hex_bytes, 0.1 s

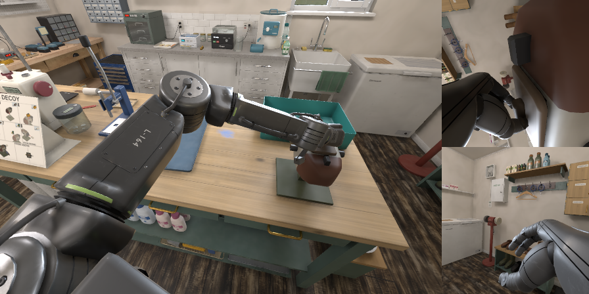R 564 395 117, 29 61 74, 88 -48 6, 34, tips 12 16 104, 20 62 105, 5 62 105, -8 33 55, -18 32 50. L 329 366 445, 18 55 82, -97 -2 23, 3, tips 13 -27 104, 13 -48 105, 6 -38 53, -9 -36 47, -19 -35 43. Base. Head 27 42. Camera 1474, 0 67 74, 100 0 0

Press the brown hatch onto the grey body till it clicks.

8007FF7FC80080080095780080080080080080080080080080080080080080080081B801810800800800FE37FA7DF7E58088287D98008008008008007EA800800800800800800800800
